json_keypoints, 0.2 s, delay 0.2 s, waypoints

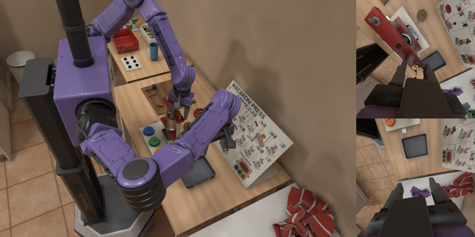R 439 -300 1108, -1 0 -100, 98 21 -1, 70. L 389 -49 1027, 0 -1 -100, 80 -60 0, 46. Base. Camera 159 -769 1825, 20 64 -74, 97 -24 5
{"right": {"points": [440.1, -300.6, 1227.8, 395.4, -309.6, 1108.1, 483.3, -291.1, 1107.6]}, "left": {"points": [389.3, -48.0, 1147.0, 415.2, -68.4, 1027.0, 362.3, -29.2, 1027.0]}, "base": [0.0, 0.0, 0.000]}

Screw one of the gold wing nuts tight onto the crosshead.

{"right": {"points": [439.8, -300.3, 1227.7, 395.1, -309.5, 1108.0, 483.0, -291.1, 1107.5]}, "left": {"points": [390.0, -49.3, 1146.5, 391.3, -59.2, 1026.5, 387.2, -39.6, 1026.5]}, "base": [0.1, 0.0, 0.000]}
